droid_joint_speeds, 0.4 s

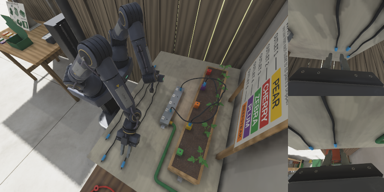R joints -20 53 -36 107 -70 38 -38, 460 -392 60, 8 -70 -71, 99 12 0, 25. L joints -38 60 -17 103 -43 65 -22, 393 161 61, -7 70 -71, -99 -11 0, 25. Torso joints 527. Base. Camera 679 -437 769, -35 46 -81, 87 48 -10

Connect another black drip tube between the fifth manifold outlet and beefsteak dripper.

[0.11, 0.12, -0.07, -0.05, -0.14, -0.16, 0.12, 0.78, 0.09, 0.06, -0.07, 0.08, -0.10, -0.18, 0.05, 0.78, 0.000, 0.000, 0.000, 0.000]
